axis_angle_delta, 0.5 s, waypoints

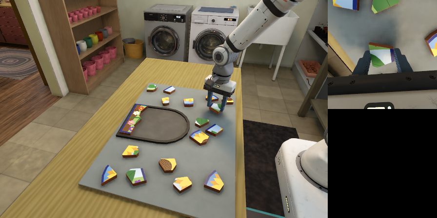R 408 -199 48, 0 0 -100, 94 -33 0, 48. Camera 423 511 539, 23 -77 -60, -96 -28 -1

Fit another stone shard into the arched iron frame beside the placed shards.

position: 12.1 3.3 1.9; rotation: 0.00 -0.01 -1.00 32.3; gripper: 4.4
